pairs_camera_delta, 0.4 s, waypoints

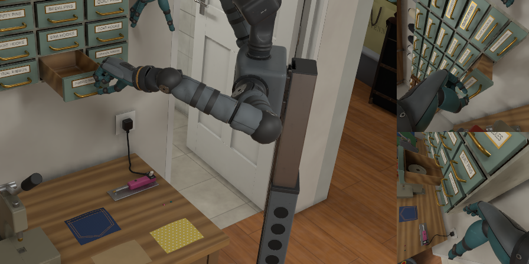R -137 -322 1663, -7 86 51, -99 -13 8, 96, tips 15 -12 123, 21 106 124, 4 106 125, -13 107 122, -28 104 102. L -257 -117 1433, -71 49 50, 53 84 -8, 0, tips 15 -35 124, 19 -56 125, 6 -44 64, -10 -42 57, -22 -41 52. Camera 1174, 7 -86 -51

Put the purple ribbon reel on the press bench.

R: position x=-2 y=+0 z=+1 rotation rx=+0.0 ry=+0.1 rz=-0.1 | L: position x=-9 y=-31 z=-11 rotation rx=+0.5 ry=-3.0 rz=-17.1 grip=+41 thumb thumb_x=+0 thumb_y=+30 thumb_z=+1 index index_x=-4 index_y=-31 index_z=+1 middle middle_x=+0 middle_y=+0 middle_z=+9 ring ring_x=+0 ring_y=+2 ring_z=+5 little little_x=+1 little_y=+2 little_z=+7
